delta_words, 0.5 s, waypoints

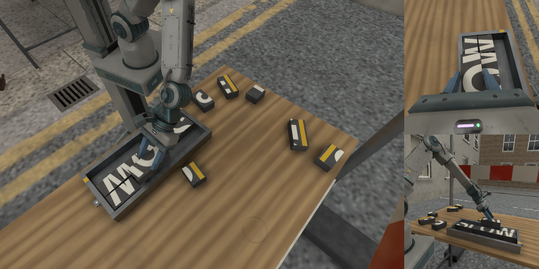R -180 593 308, -45 77 -46, -72 -1 69, 53. Base. Camera 698, -2 83 56, 100 2 0

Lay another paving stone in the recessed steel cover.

R down 17 away 2 tipnear 1 close 12
